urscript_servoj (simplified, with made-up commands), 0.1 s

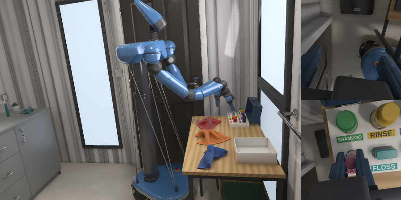R joints -40 40 62 -10 -85 31, 599 164 74, 33 5 -94, 14 -99 0, 18. L joints 32 16 96 0 -112 -32, 458 449 36, 0 0 -100, 0 -100 0, 94. Torso joints 649. Base. Camera 625 -1838 712, -34 91 -25, 94 32 -11
right: servoj([-0.6929, 0.6916, 1.0812, -0.1799, -1.4796, 0.5441])
right: rq_move(206)
left: servoj([0.5530, 0.2810, 1.6747, -0.0001, -1.9559, -0.5530])
left: rq_move(0)
set_torso([0.649])
set_base([0.000, 0.000, 0.0000])

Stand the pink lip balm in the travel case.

right: servoj([-0.6928, 0.6887, 1.0413, -0.1808, -1.4372, 0.5518])
right: rq_move(213)
set_base([0.000, 0.000, -0.0001])
